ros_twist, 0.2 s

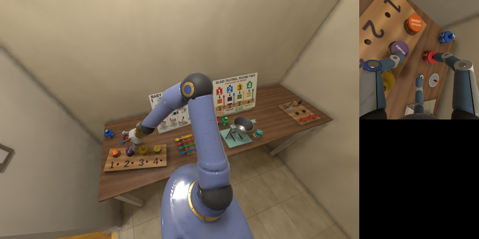R 461 337 122, 30 54 -78, 95 -9 30, 71, tips 0 -43 146, 38 22 147, -38 22 146. Base. Head -14 50. Camera 15 132 784, 62 -16 -77, -24 -97 0

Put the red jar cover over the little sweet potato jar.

twist: {linear: {x: 0.192, y: 0.077, z: -0.012}, angular: {x: 0.32, y: -0.21, z: 0.15}}
gripper: {position: 0.072}
thumb: {thumb_x: 0.000, thumb_y: 0.000, thumb_z: 0.000}
index: {index_x: 0.000, index_y: 0.000, index_z: 0.000}
middle: {middle_x: 0.000, middle_y: 0.000, middle_z: 0.000}
cmd_vel: {linear: {x: 0.000, y: 0.000}, angular: {z: 0.00}}
head: {pan: 0.00, tilt: 0.00}
